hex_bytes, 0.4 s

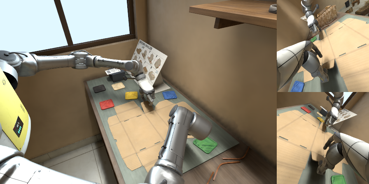R 134 627 512, -3 99 11, -25 -11 96, 29, tips 14 19 122, 17 81 124, 6 47 81, -11 43 72. L 17 627 769, 6 99 -9, -56 11 82, 29, tips 14 -19 122, 17 -80 123, 7 -47 80, -11 -43 72. Base. Camera 690, -3 58 82, 100 6 0

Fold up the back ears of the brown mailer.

7F37EB71F73D7F77FECDF8048107F18008008008008008008008008007F480F72A8C080F7FDCE78017EE7FD800800800800800800800800800800800800
